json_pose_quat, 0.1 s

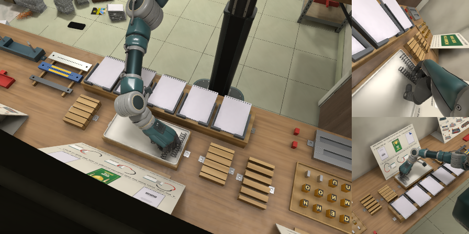R 657 -71 48, 19 3 -98, -10 99 1, 12, tips 17 29 107, 17 68 107, 7 43 74, -10 40 66, -22 39 59. Base. Camera 935 83 817, -46 -18 -87, -38 92 1
{"arm": {"position": [0.657, -0.071, 0.048], "rotation": [0.098, -0.051, 0.994, 0.008], "gripper": 0.012, "thumb": [0.017, 0.029, 0.107], "index": [0.017, 0.068, 0.107], "middle": [0.007, 0.043, 0.074], "ring": [-0.010, 0.040, 0.066], "little": [-0.022, 0.039, 0.059]}, "base": [0.000, 0.000, 0.000]}

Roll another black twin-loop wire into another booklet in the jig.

{"arm": {"position": [0.656, -0.071, 0.045], "rotation": [0.098, -0.051, 0.994, 0.004], "gripper": 0.010, "thumb": [0.017, 0.031, 0.107], "index": [0.017, 0.069, 0.108], "little": [-0.021, 0.039, 0.059]}}
